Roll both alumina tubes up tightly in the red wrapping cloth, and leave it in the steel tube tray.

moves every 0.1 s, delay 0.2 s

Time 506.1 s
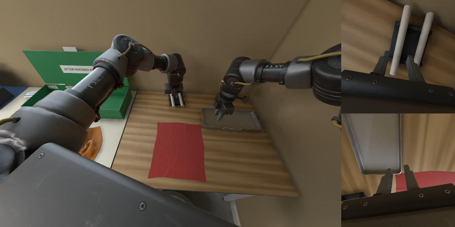C551 R564635354500600500509500400027e587536304 L503645407497595531599500512040e462550352

hold
hold
L499506501
L499513504
L500519506
L500520507
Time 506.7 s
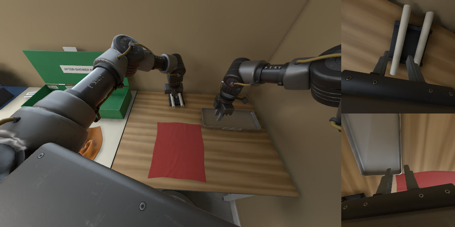C551 R564635355500600500510500400027e587536304 L502647407497595531599500511040e462552352

L499518506e505520498
L499513504e503516499
L500507502e502510499
hold
L500499500
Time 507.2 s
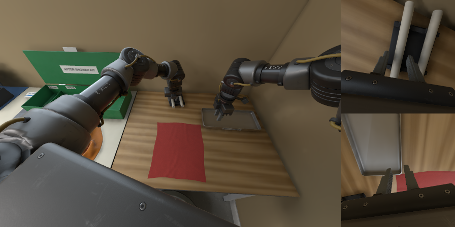C551 R564635355500600500510500400027e587536304 L502655410497595530599500511040e465560351

R500500500
L500499500500499500460
L500500500
L500500500500500500500
hold
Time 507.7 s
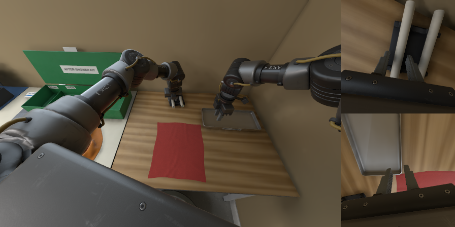C551 R564635355500600500510500400027e587536304 L502655410497595530599500512019e465560351

hold
hold
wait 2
R500500500500511500500 L500488500
R500500500500522500500 L500477498500499500500
R500500500500528500500 L502471491499493499500
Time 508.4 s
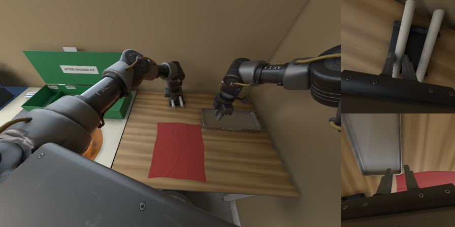C551 R564635355500600500505500400027e587536304 L502654410497595530599500512019e465559351

R500499499500528500500 L503474480498487499500
R500499499500528500500 L505482472497482499500
R500500499500528500500 L506491466497480499500
R500500500500527500500 L507499463497480499500
R500500500500527499500 L507501462498481499500
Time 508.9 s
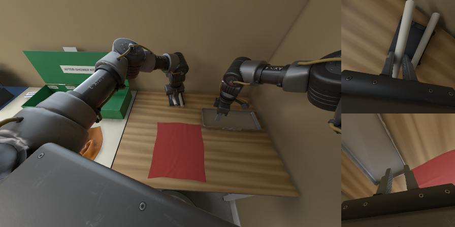C551 R564635354500600500453500412027e589540304 L504644398491596526593498537019e463552352

R500500500500528500500 L507502462498480500500e508500497
R500500499500528500500 L507502462498480500500e512495497
R501499500500527500500 L508501463498480500500e515490495
R500500500500527500500e500504500 L507502462498480500500e516489495
R500500500500528500500 L507501462499480501500e517487494
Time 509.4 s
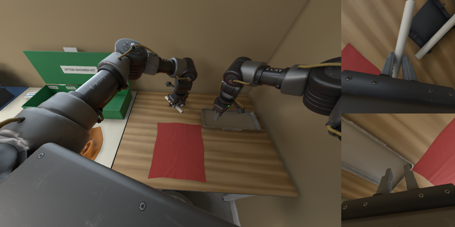C551 R564635355500600500417500444027e590543304 L508645379485597519575499566019e466550351

R499499500500527499500 L506501463499481501500e519489493
R499500499500528500500 L507500463499480501500e518492493
R500500499500527500500 L507501463500480502500e518495493
R500501500500528500500e502503500 L507502462500480502500e518496492
R500499500500527500500 L507501463500481502500e519494491
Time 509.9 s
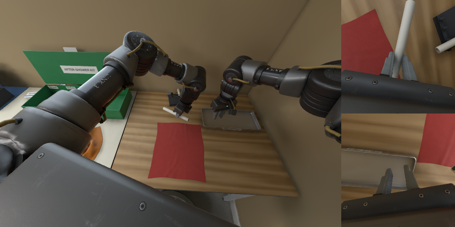C551 R564635355500600500401500489027e591546304 L511646360477597512548501588019e475546348

R499500499500527500500e499498500 L506501463500480502500e520495490
R500499499500527500500 L506501463501480503500e520495490
R500499500500527499500 L506504464501481503500e518502491
R501500500500528500500e501502500 L506509466501482503500e516512492
R499501500500528500500e499498500 L505520473501487502500e514519494
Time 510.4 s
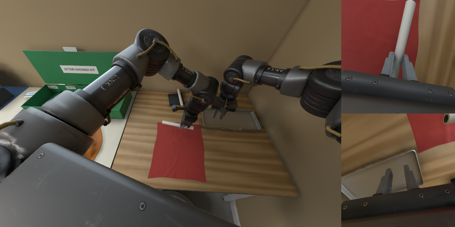C551 R564635355500600500407500536027e591545304 L514647342471596504516500599019e485544343

R500500500500528500500 L503528482
R499500500500527500500e500499500 L502528491
R500499500500527500500 L501520497500500500500
R500500500500527500500e500499500 L500510500
R500500499500528500500 L500504500500500500510
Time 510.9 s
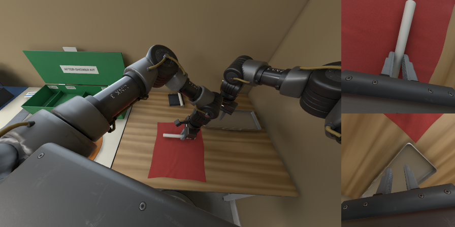C551 R564635355500600500431500572027e591545304 L516658336469595502507500600019e490554341

R500500500500528500500 L500500500500500500509
R500500500500528500500e500499500
R500500500500528500500
R500499500500527500500e499497500 L500498500
R500500499500527500500 L503488500
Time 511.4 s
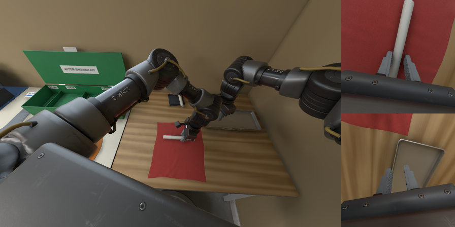C551 R564635355500600500473500596027e591546304 L516659336469595502507500600028e490555340

R500500500500525500500e499497500 L507478501500501500512
R500500500500517500500 L510470506500506499500
R500499500500507500500 L509470513499511498500
L505476524499516498500
L502486531498518498500
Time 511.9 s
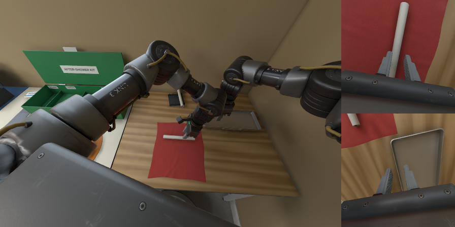C551 R564635355500600500508500600027e591545304 L519647339471596505517501598028e490546341

L500493537499520497500
R500500500 L499496538499520497500
L498497538500521498500
L499497537500521498500
L499496536500520498500e491499505
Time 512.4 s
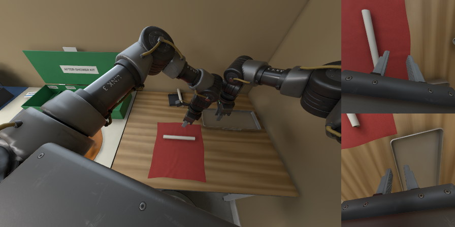C551 R564635355500600500507500600027e591545304 L519644355477597511547501588040e486541342

L499496537500520499500e491501505
L499497537501520499500e489504506
L499497537501520499500e489505506
L499497537502520499500e490508506
L499497537502521500500e491507505
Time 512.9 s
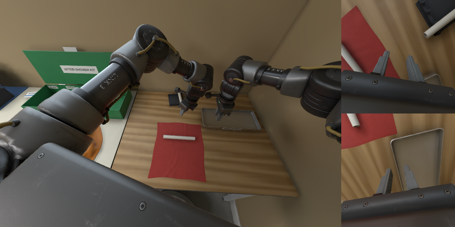C551 R564635355500600500507500600027e591545304 L519642374484597518575500567040e481542345

L499497536502521500500e491509505
L499496538503520501500e492507504
L499497537503520501500e495510503
L499497537503520501500e497509502
L499499537503520501500e498511502
